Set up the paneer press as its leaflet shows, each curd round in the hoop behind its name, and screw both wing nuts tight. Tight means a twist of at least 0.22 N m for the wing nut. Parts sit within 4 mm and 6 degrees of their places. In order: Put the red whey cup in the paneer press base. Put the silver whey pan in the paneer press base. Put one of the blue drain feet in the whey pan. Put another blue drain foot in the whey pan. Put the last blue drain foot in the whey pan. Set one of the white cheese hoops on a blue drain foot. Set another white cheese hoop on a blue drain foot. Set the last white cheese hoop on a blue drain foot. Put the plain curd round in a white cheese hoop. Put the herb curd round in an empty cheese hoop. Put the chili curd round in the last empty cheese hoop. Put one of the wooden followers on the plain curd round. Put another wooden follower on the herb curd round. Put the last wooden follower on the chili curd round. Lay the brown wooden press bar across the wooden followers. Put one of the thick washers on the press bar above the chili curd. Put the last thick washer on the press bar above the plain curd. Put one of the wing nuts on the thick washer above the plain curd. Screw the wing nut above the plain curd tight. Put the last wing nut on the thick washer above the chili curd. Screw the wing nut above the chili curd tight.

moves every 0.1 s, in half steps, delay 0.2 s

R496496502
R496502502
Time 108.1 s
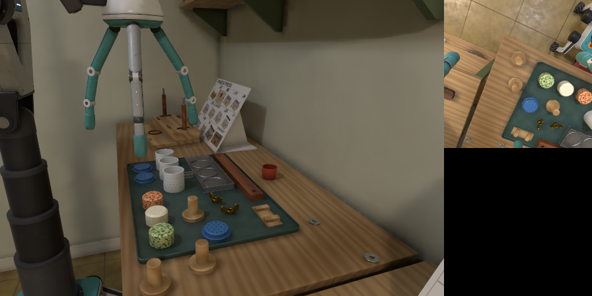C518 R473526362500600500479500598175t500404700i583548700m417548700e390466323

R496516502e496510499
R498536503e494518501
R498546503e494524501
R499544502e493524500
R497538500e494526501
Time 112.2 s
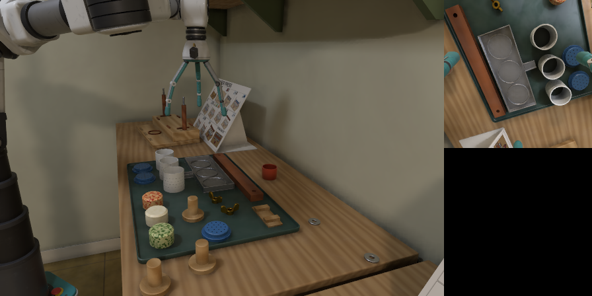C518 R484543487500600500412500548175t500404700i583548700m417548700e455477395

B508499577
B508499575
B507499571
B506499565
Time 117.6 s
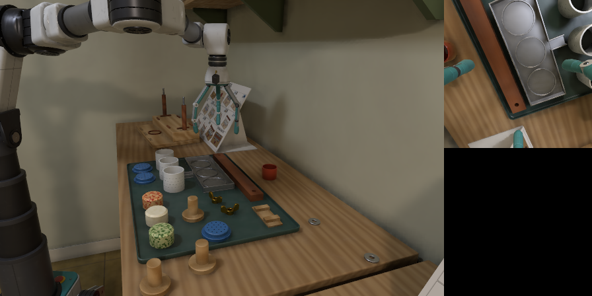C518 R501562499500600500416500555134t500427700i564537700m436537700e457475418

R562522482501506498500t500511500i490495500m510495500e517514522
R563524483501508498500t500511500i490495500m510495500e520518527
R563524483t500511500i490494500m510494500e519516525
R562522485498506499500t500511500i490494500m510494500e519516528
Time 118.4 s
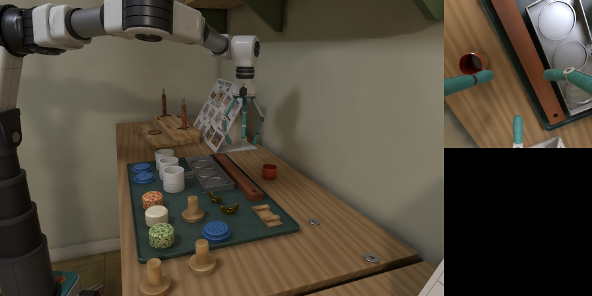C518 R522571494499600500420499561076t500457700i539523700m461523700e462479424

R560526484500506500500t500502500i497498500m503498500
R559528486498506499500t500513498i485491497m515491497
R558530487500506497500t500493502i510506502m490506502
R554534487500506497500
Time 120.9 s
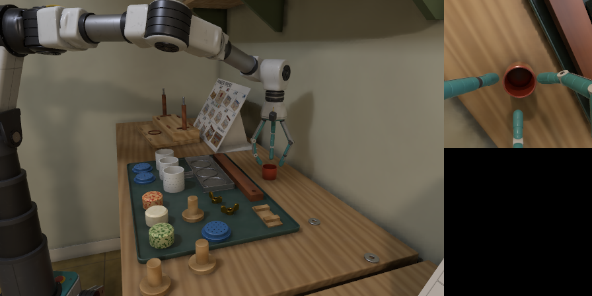C518 R545587488501600500425500566062t500463699i532519699m468519699e470484440

R493534495
R496534499e513522526
R497528500
R497518500
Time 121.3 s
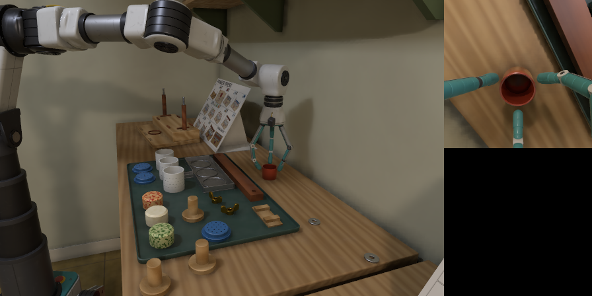C518 R544592487500600500425500566062t500463699i532519699m468519699e470484440

R496510499t500503500i498499500m502499500
R496506499t500505500i496498500m504498500
Rt500505500
Rt500505500i496498500m504498500
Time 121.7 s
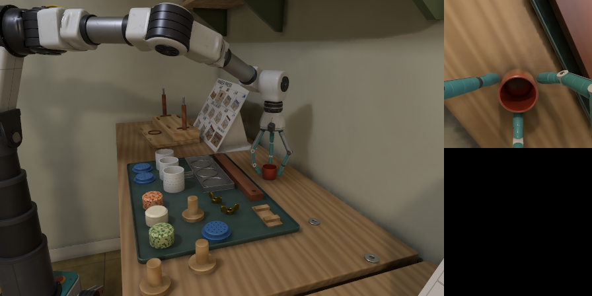C518 R544596487500600500425500566059t500464699i531518699m469518699e470486441

Rt500505500i496498500m504498500
Rt500501500i496498500m504498500
Rt500499500i501500500m504498500
Rt500503499i497498499m502498499
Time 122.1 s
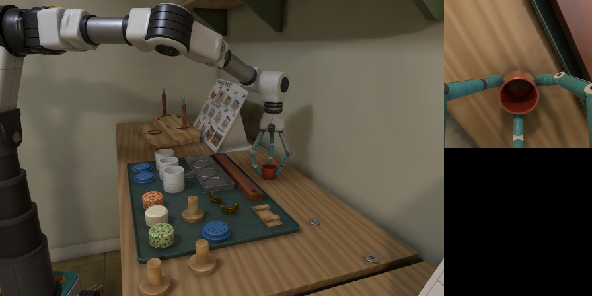C518 R544596487501600500425500566050t500469700i527517700m474515699e470486441

R496498499t500510498i490494498m509495498
Rt500515497i483490496m515491496
Rt500515496i482489495m518490495
R494490501
R493474503
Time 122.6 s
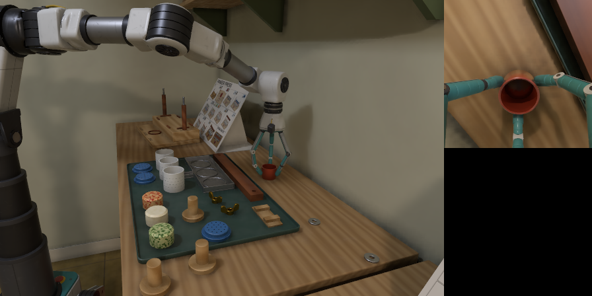C518 R544596487501600500425500566046t500471699i527516699m475515699e470486441

R476458513t500513497i482488495
R449446530
R420446554502498501500
R400454569
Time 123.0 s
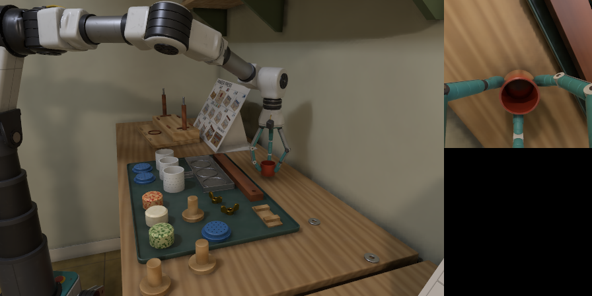C518 R543592488501600500425500566046t500472699i527517699m475515699e470485440

R390464576499496502500e492490484
R386472578e496496492
R385476580499496502500e500502500
R385480580
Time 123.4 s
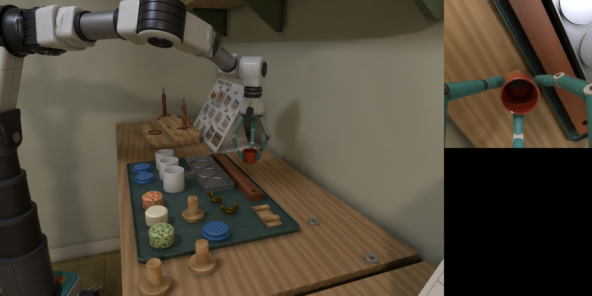C518 R526585500501600500424500565046t500472699i527517699m475515699e467482434

R383482582502496501500
R383484582
R383484582502496501500
R383484582t500512497i482489495m518491495e516510536
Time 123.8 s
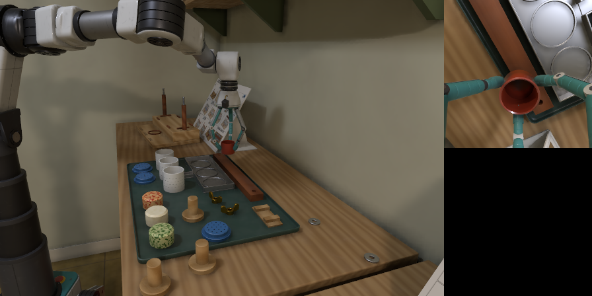C518 R507582513501600500423500564046t500472699i527517699m475515699e467481433

R383484582500496500500
R383484582
R386484581500496500500
R387484584
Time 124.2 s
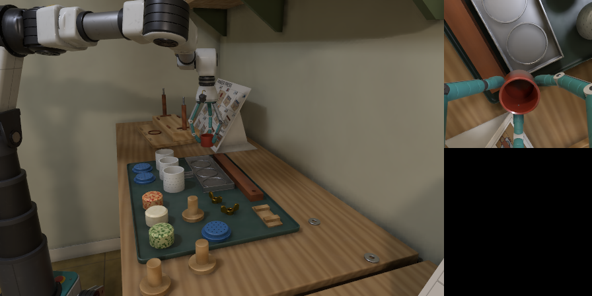C518 R488580527501600500422500562046t500472699i527517699m475515699e469481438

R390484586500496503500
R390484589500496503500
R394484591500496500500
R394484594500496500500
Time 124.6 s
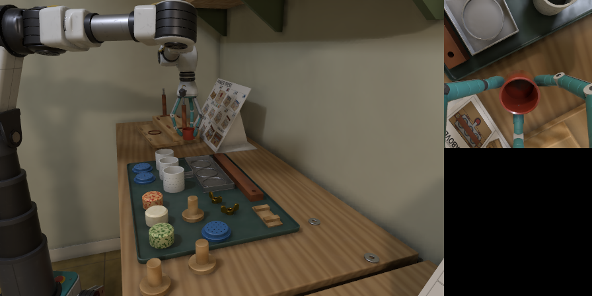C518 R469577541501600500421500561046t500472699i527517699m475515699e473483449

R399484598
R401484602502496501500
R407484603
R412482607502496501500
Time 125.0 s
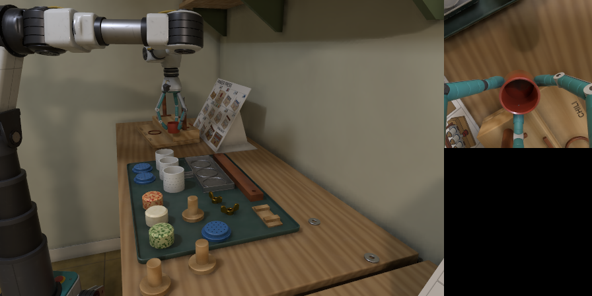C518 R452575557501600500419501559046t500472699i527517699m475515699e476486467

R419482611e485516629
R424482618500496500500e476510630
R429482621e467504633
R435486623501496498500i481490495m518492495
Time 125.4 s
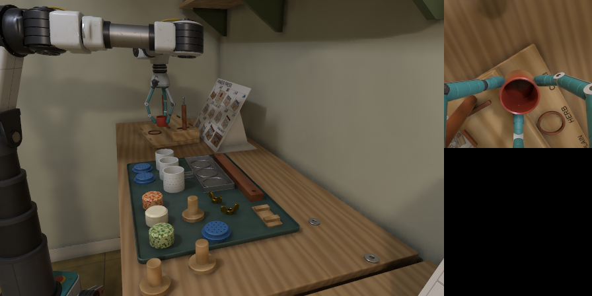C518 R437573576500600500418500558046t500472699i527517699m475515699e475490489

R440494619
R444504617503498500500
R455516595503498500500
R468528563
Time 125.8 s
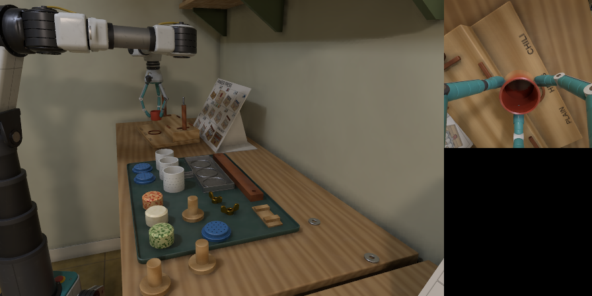C518 R427572597501600500417501556046t500472699i527517699m476515699e468491512

R484528530
hold
hold
hold
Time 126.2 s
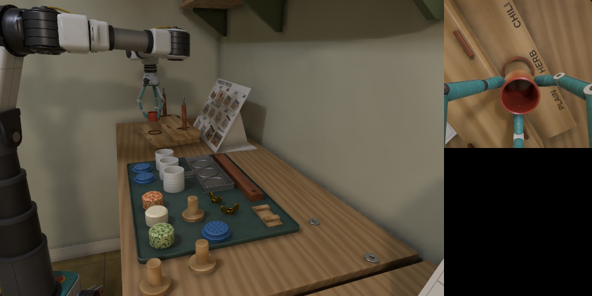C518 R422576608501600500417500555046t500472699i527517699m476515699e461494525

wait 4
R498496496
hold
hold
Rt500511498m519492495
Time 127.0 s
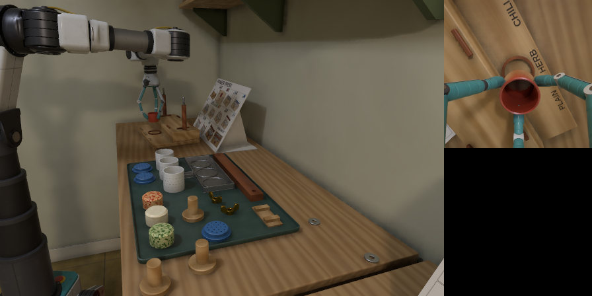C518 R422577608501600501417500555046t500472699i527517699m476515699e461495525

hold
hold
R499500494
R499504492499500502500
